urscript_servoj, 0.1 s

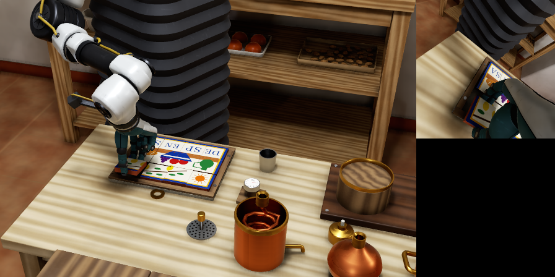R joints 0 35 90 59 -102 -114, 299 -390 807, 8 -15 -99, -44 88 -17, 51, tips 15 13 125, 24 79 126, 6 79 125, -10 43 56, -22 42 51. Torso joints 449. Base. Camera 1172 -1010 1579, -59 59 -56, 71 71 0
servoj([0.0009, 0.6034, 1.5742, 1.0307, -1.7768, -1.9919])
rq_move(121)
set_thumb([0.015, 0.013, 0.125])
set_index([0.024, 0.079, 0.126])
set_middle([0.006, 0.079, 0.125])
set_ring([-0.010, 0.043, 0.056])
set_little([-0.022, 0.042, 0.051])
set_torso([0.449])
set_base([0.000, 0.000, 0.0000])

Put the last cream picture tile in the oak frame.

servoj([-0.0077, 0.6068, 1.5723, 1.0207, -1.7784, -2.0148])
rq_move(161)
set_thumb([0.016, 0.026, 0.123])
set_index([0.023, 0.073, 0.125])
set_middle([0.007, 0.073, 0.124])
set_little([-0.021, 0.041, 0.051])
set_base([0.000, 0.000, -0.0001])
